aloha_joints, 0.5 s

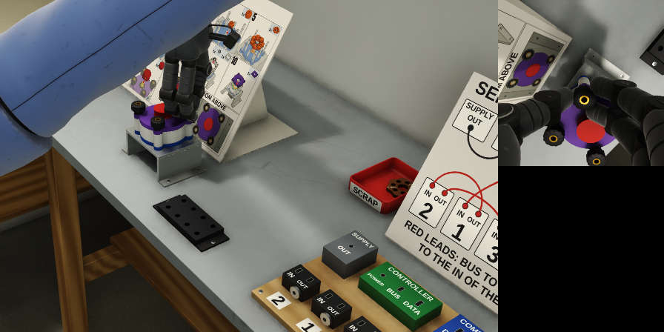R joints 127 25 -118 118 -64 24 -24, 650 -57 122, 0 1 -100, -91 -42 0, 14, tips 0 -19 176, 15 18 178, -15 16 178. Torso joints 546. Camera -159 -977 832, 60 57 -56, 71 -70 5
[2.211, 0.432, -2.067, 2.061, -1.116, 0.412, -0.420, 0.09, 0.000, -0.019, 0.176, 0.015, 0.018, 0.178, -0.015, 0.016, 0.178, 0.546]

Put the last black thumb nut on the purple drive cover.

[2.225, 0.432, -2.057, 2.060, -1.129, 0.426, -0.408, 0.10, 0.000, -0.021, 0.177, 0.015, 0.015, 0.178, -0.015, 0.019, 0.178, 0.546]
